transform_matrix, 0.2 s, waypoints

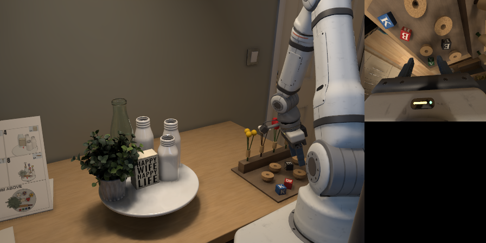R 339 -266 97, -18 -28 -94, 85 -52 -1, 61. Base. Camera -209 559 591, 79 -49 -37, -53 -85 0
matrix: 0.488 0.855 -0.177 0.339 0.809 -0.519 -0.275 -0.266 -0.327 -0.009 -0.945 0.097; gripper: 0.061
base: 0.000 0.000 0.000

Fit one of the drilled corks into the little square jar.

matrix: 0.492 0.852 -0.176 0.338 0.802 -0.523 -0.290 -0.272 -0.339 0.001 -0.941 0.083
